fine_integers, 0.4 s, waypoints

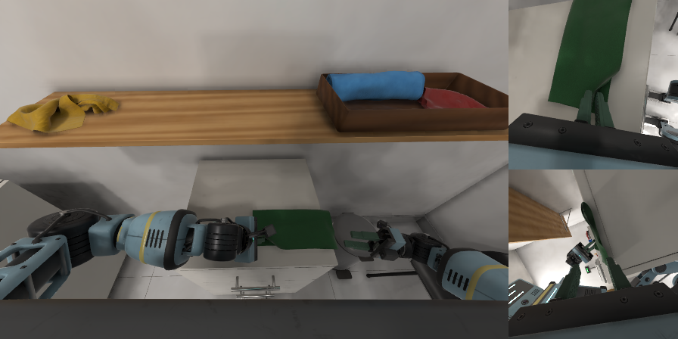R 376 -308 771, 13 99 -1, -13 1 -99, 48. L 383 -20 773, 34 -43 -84, -93 0 -37, 8. Base. Head 0 49. Camera 185 0 1324, 66 0 -75, 0 -100 0
37573,-30783,77103,-15674,2055,49,4778,38338,-1988,77328,20076,-21851,8861,822,0,0,0,17,8514

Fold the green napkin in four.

39938,-31126,76545,-17462,943,-555,5479,38308,-1976,77273,20065,-21868,8837,218,7,-17,4,23,8494
